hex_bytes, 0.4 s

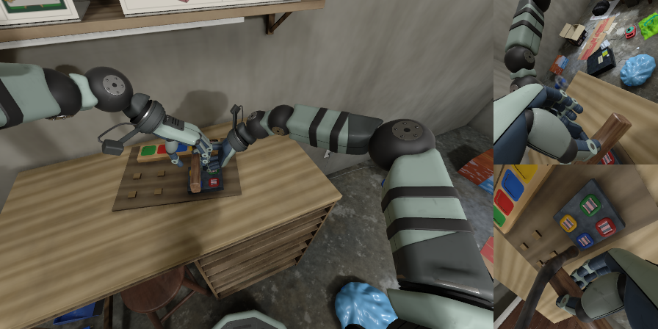R -142 414 403, -99 0 -16, 0 100 -1, 16, tips 13 25 104, 16 53 105, 3 53 104, -11 53 102. L -126 341 315, 1 100 0, -99 1 -15, 40, tips 13 -13 104, 18 -65 106, 3 -66 105, -10 -66 102. Base. Head -8 48. Camera 589, 0 75 67, 100 0 0

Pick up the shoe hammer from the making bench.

8038057EA800800800FCE8008008008008008008008008008008008007FA7FE808800800800809800800800800800800800800800800800800800800800800800
